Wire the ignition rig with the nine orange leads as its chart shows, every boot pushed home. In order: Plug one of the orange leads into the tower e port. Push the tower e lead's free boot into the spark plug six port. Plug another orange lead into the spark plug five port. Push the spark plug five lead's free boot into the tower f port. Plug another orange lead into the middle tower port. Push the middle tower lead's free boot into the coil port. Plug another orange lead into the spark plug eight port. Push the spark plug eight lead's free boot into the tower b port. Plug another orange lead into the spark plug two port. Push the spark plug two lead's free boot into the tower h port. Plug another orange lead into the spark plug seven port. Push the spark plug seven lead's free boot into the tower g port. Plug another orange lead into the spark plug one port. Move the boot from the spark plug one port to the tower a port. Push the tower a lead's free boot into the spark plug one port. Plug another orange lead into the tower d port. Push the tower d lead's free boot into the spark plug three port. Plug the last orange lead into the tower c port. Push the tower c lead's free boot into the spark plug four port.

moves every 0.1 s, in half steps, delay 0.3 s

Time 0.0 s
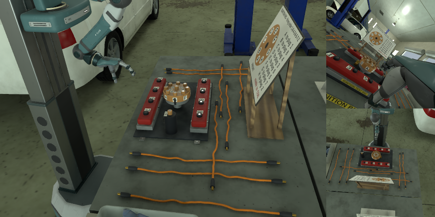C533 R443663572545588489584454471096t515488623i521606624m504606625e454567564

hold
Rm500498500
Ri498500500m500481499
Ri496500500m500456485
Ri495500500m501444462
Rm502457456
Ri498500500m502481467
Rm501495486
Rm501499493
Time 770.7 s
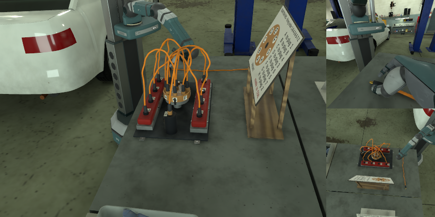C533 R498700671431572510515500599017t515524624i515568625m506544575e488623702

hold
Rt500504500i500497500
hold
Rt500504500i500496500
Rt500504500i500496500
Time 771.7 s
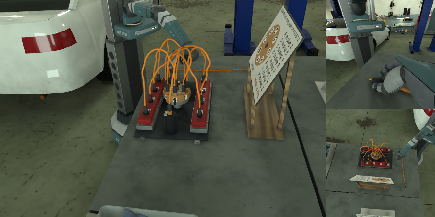C533 R498703671431572510515500599007t515531624i516563625m506544575e488625702

Ri500499499m500500499
Ri500498499m500500498
Rt500502499i501496499
Ri500497500m500499498
R500502500
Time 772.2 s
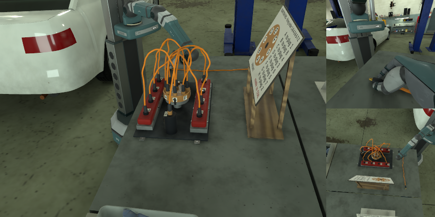C533 R498703671431572510515500599006t515532624i515561625m506544574e488625702

R500504500i500498500
R500506500m500500499
R500508500
hold
hold
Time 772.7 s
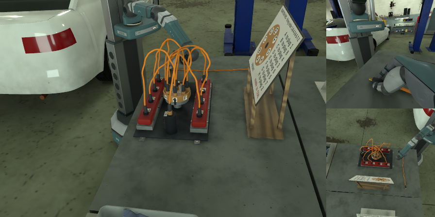C533 R498703671431572510515500599005t516532624i516560626m506543572e488626702

Rt499510498i501491497
R500508500t500520493i503480492m500500498
Rt502531487i505470485m500500497
Rt502532485i506469484m500500497
R500510500m500500497
Rm500500497
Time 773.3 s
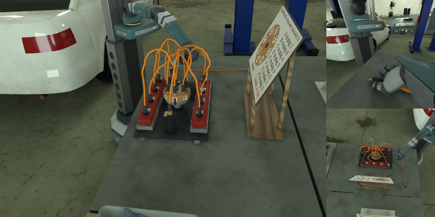C533 R498703671431572510515500599003t516533624i516559625m506544571e488626701

Rm500500497
hold
Rt501531486m500500497
hold
R499508501
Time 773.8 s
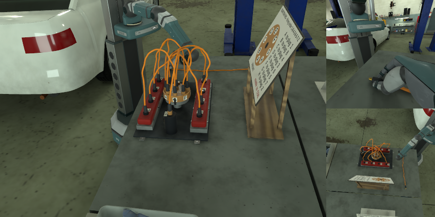C533 R498703671431572510515500599002t517534624i516559625m506544564e488626701

R499496501m500501499
R500482500499500499500
R499458501493502499500
R499436501487504496500
R499416504477506496500
R499406504468510493500
R499406504461514489500
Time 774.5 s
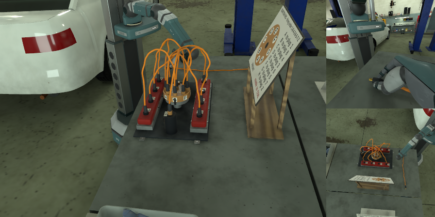C533 R498698671432572508515503599002t515534624i516559625m507545563e487616703

R499412504457516488500
R500420500458518487500t506530486
R500428497460520485500
R498436493460520485500
R500440492459522482500
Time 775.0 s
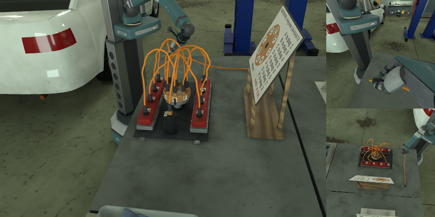C533 R499675672438578491527532591002t513535623i516559625m507545563e480583715

R501446487461522481500
R502452483464522481500
R503458479464524481500
R504462474465524479500
R505466470465524476500
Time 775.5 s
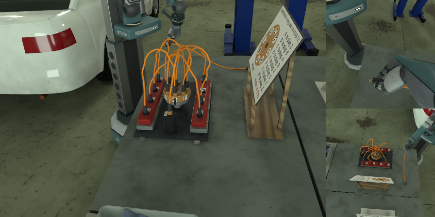C533 R500660669446580473549555567002t514535623i516559625m507545563e469565729

R507470468465524476500
R508474464466524475500
R508478459469524475500
R510482453467524473500t508530486
R511486448469524472500
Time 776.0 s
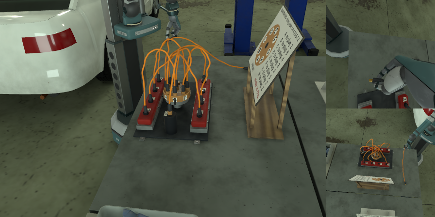C533 R501651662454579461570560538002t513535623i516559625m507545563e463558737

R511488443469524472500
R512494436470524470500
R515500427469524469500
R516506420469522469500
R514512413472522472500
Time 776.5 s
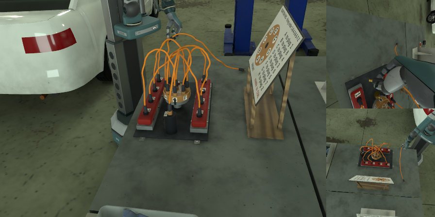C533 R504647649462577448588547505002t514535624i516559625m507545563e458555741

R512516406474520472500
R513522402476516476500
R512526403481514480500
R511530405483512482500
R508532405485512484500
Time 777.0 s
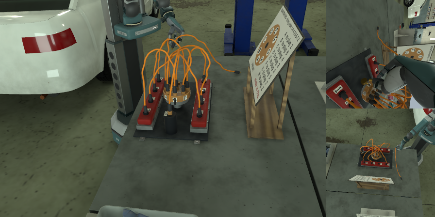C533 R507648624470571436595518475002t515535624i516559625m507545563e461561729

R506536406487510488500
R506538406490508491500
R504538406493506493500
R501536409496506496500
R500534422497504497500
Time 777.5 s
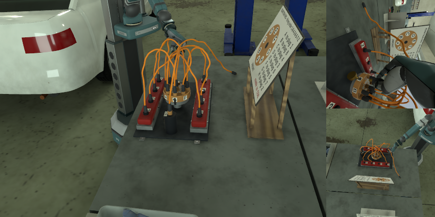C533 R509656599472566430593501464002t515534624i516559625m507545563e466576713

R499532435497504497500
R500528455
R501524474
R501514490499500501500
hold
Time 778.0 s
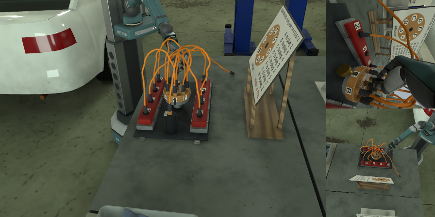C533 R509664579471565430591497459002t516534624i516559625m507545563e468594700

hold
R501502501
hold
hold
hold
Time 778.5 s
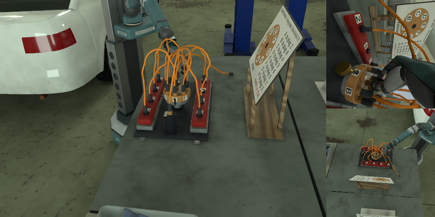C533 R509666577470565430591497459002t516534624i516559625m507545563e468597699

hold
hold
hold
hold
hold
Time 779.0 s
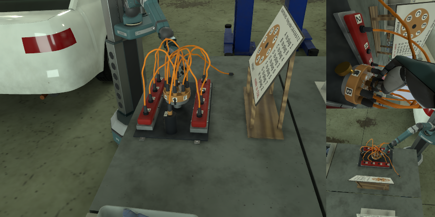C533 R509666577470564430591497459002t516534624i516559625m507545563e468597699

hold
hold
hold
hold
R501500499508506494500
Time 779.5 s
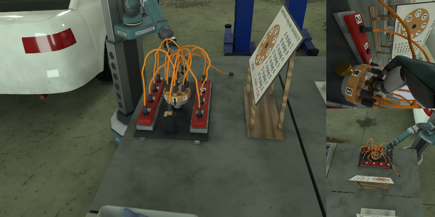C533 R509666577470564430591497459002t517534624i516559625m507545563e468597699

R503502497518510489500
R503502497522512488500
R504504498519512488500
R503504500512508492500
R501504501505504497500
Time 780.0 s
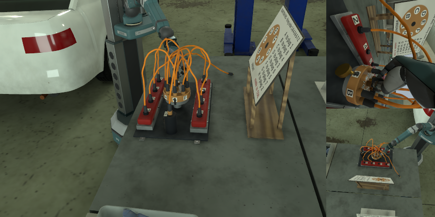C533 R509667576470571436589496454002t517534624i516559625m507545563e468599698

R500504500
R500504500
R500506500
R501504501
R501504501
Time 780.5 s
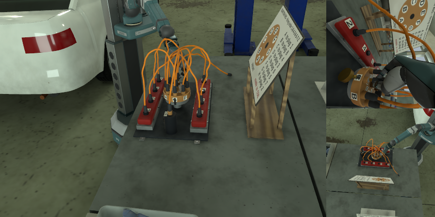C533 R510668577471577444586496449002t517534624i516559625m507545563e468602697

R501506501
R500508500
R500510500
hold
hold
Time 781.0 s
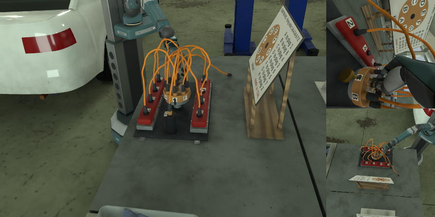C533 R510669577471577443586495450002t517535624i516559625m507545563e468602697

hold
R500506500
R500502500
R500498500
R500494500
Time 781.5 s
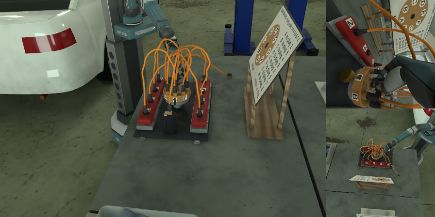C533 R510669577471577443586495450002t516535624i516559625m507545563e468602697

R500490500
R501488501
R501492501
hold
Rt503530486
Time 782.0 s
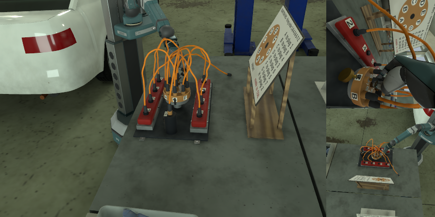C533 R509668577471577443586496450002t517534624i516559625m507545563e468601698

hold
hold
hold
hold
hold
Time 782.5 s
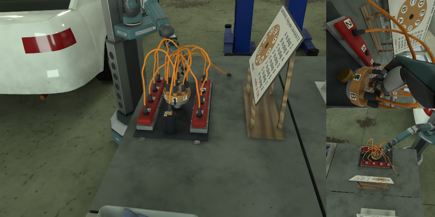C533 R510667577471577443586496450002t517534624i516559625m507545563e468601698

hold
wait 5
R499500499500498503500
R499502499502494507500
R499504499502496507500
R500504500
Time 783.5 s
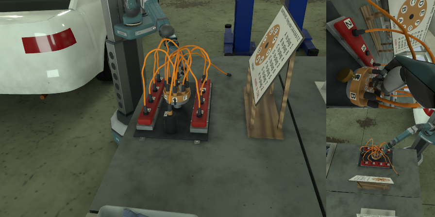C533 R510667577471577443586496450002t517534624i516559625m507545563e468601698

R500504500t502530487i506469484
R500506500
R500506500
R500504500
R501504501
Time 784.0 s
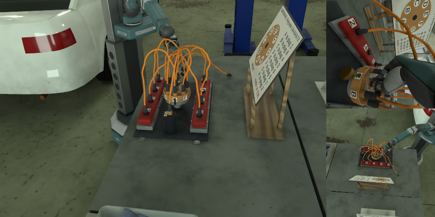C533 R509668576469576443588499452002t517534624i516559625m507545563e468602697

R501506501
hold
R499506501
hold
hold
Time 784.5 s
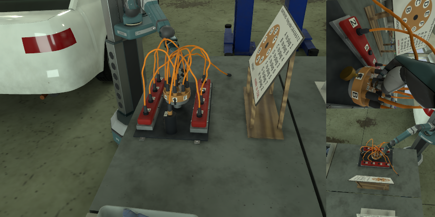C533 R509669576469576443588499452002t516534624i516559625m507545563e468603697

hold
hold
hold
R500508500
R500512500t503528488i506471485
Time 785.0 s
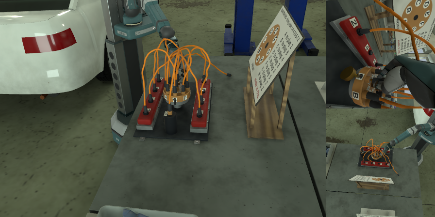C533 R509670577469576443588499452002t516535624i516559625m507545563e468603697

R499514501
R499516501t504527488i506472486
R499516501t504526489
R499516501
R499518501i506473487
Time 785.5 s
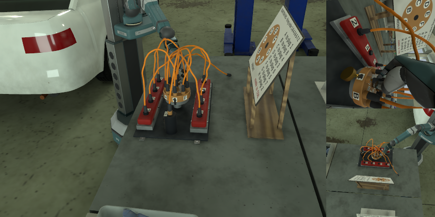C533 R509671577470576443588499452002t515535624i516559625m507545563e469603697

R497520500
R497520500
hold
hold
hold
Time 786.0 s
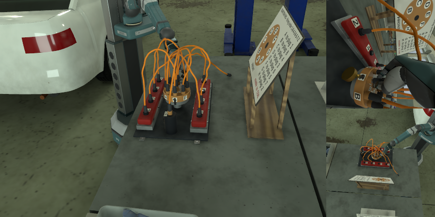C533 R509671577470576442588498452002t514535624i516559625m507545563e469603697

hold
R497520500
R497522500
hold
R497522500t506525490i505473487
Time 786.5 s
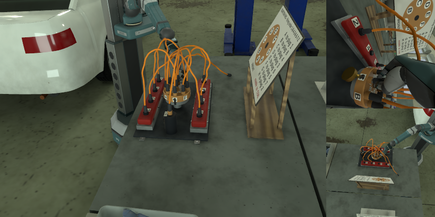C533 R509671577470576442588498452002t514535624i516559625m507545563e469603697

hold
hold
hold
hold
hold
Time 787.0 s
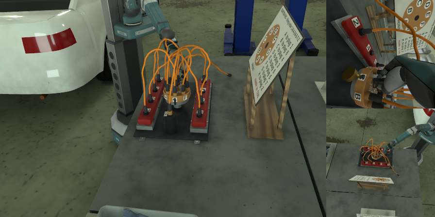C533 R509672577470576442588498452002t514535624i516559625m507545563e469604697

hold
hold
hold
R497508500
R499502499
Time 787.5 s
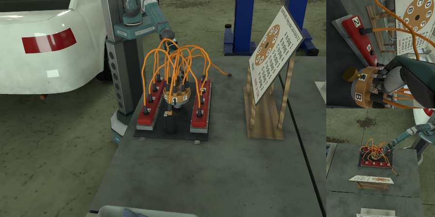C533 R509672577470576442588498452002t514535624i517559625m507545563e469604697

R499498499
R500496500
R500494500t505525489i504473487
R499492501
hold
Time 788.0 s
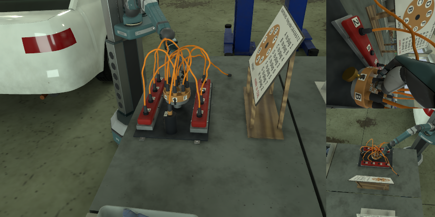C533 R509672576469576443588499452002t516534624i517559625m507545563e469604697

hold
hold
hold
hold
R500496503
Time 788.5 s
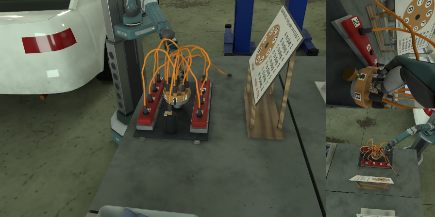C533 R509672576469576443588499452003t517534624i516559625m507545563e469604697

R499500504
R499504504
R499508504500500500500
R499512504
R499514501
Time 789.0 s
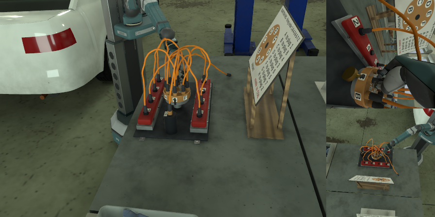C533 R509672577469576443588499452003t517534624i516559625m507545563e469603697

R499516501
hold
R499516501
hold
hold
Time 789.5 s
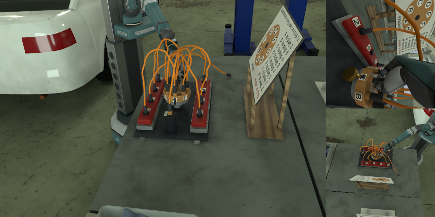C533 R509672577470576442588498452002t516534624i516559625m507545563e469604697

hold
R499518501
R499520501
R499522501
R499524501
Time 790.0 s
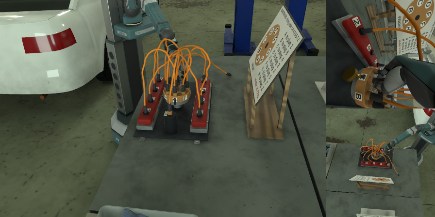C533 R509672577470576442588498452002t516534624i516559625m507545563e469604697

hold
R497524503
hold
hold
hold
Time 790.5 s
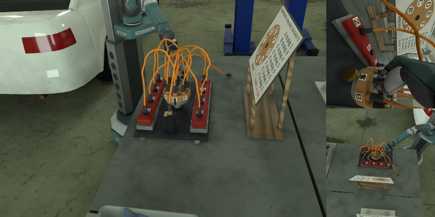C533 R509672577470576442588498452002t515534624i516559625m507545563e469604697

hold
hold
R500512500
R500502500
R500498500
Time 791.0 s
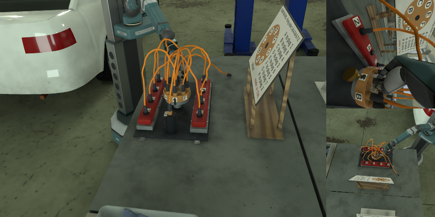C533 R509672577470576442588498452002t515535624i516559625m507545563e469604697

R500494500
R499494501
R499492501
hold
hold
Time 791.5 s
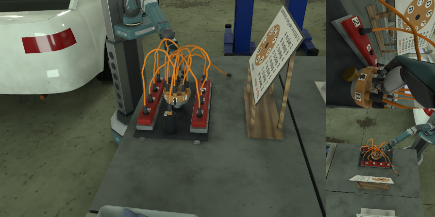C533 R509672576469576443588499452003t517534624i516559625m507545563e469604697

R500494503t502520493i503480492
R500498503t500507498i501493498
Rt500499500i500501500
Rt500497500i500503500
Rt500495500i500505500
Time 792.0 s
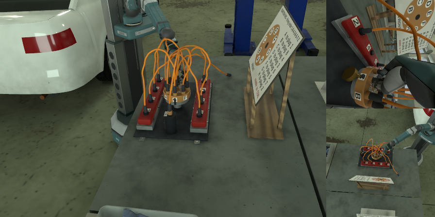C533 R509672576469576443588499452004t518533624i516559625m507545563e469603697

Rt499493500i500508500m500498503
R500502500t498495500i499506500m500497505
Rm500499507
Rm500501507
Rt499500500m500501505
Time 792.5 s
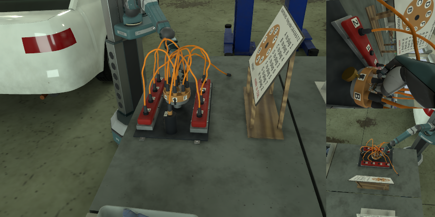C533 R509671577469576443588499452014t517526624i516567625m507543566e469603697

Rm500501503
Rm500500502
Rm500500502
R499500499
hold
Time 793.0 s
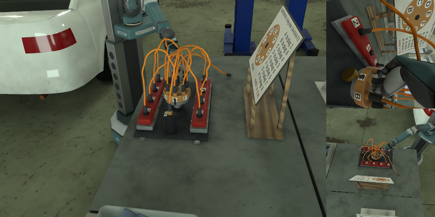C533 R509671577469576443588499452015t515526624i515568625m507544573e469603697

hold
hold
R502494510t500499500i500501500
R504486522500498500500
R506474538
R508466551500496500500
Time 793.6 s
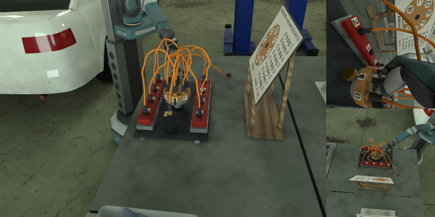C533 R509671577469576443588499452015t515526624i515568625m507543574e469603697

R508462569501496499500
R507460587504498498500
R508462604507498495500
R513466617508498494500
R518472624511500491500
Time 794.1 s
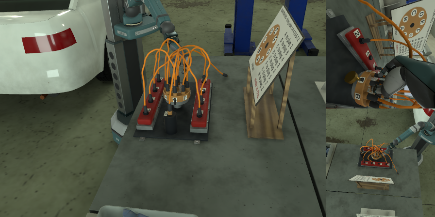C533 R511664590471577442589499454016t515525624i515569625m507543574e468584707

R525478625512502487500
R532486623513502485500
R540492622516502485500
R549496619518502483500
R554500616518502483500
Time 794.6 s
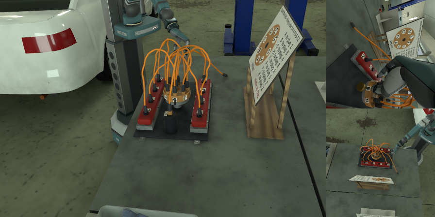C533 R515657617478582447589495455016t515525624i515569625m507543574e465568722

R560502613518500483500
R564506614519500485500
R568506613519498485500
R572508611521498486500
R577508609521498486500
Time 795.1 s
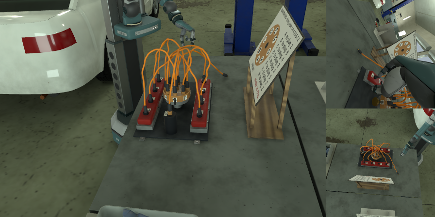C533 R529657651491591460587487453016t515525624i515569625m507543574e465557740

R577512609521498486500
R577512609519496488500
R577510609521496489500
R579510609519494490500
R579512609521494492500
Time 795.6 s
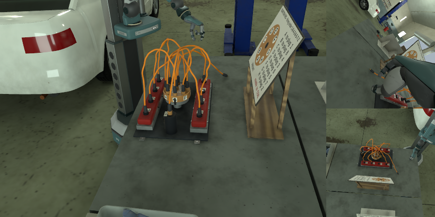C533 R547659679503597476586485452016t515525624i515569625m507543574e468555748

R578512611519494493500
R578512611519494493500
R577512612518494495500
R575510611518494495500
R574512612517494496500
